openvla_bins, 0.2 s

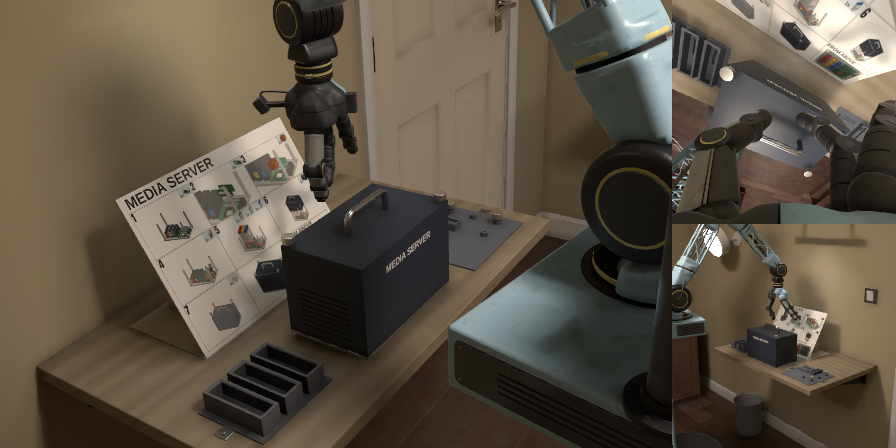R -20 -73 1337, 8 89 46, 17 -46 87, 32, tips 0 -29 176, 30 122 160, 0 27 178, -30 122 159. Base. Camera 796, -8 -88 -46

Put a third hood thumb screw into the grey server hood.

151 113 153 124 88 107 53 128 128 128 128 130 127 128 128 128 128 128 128 128 128 128
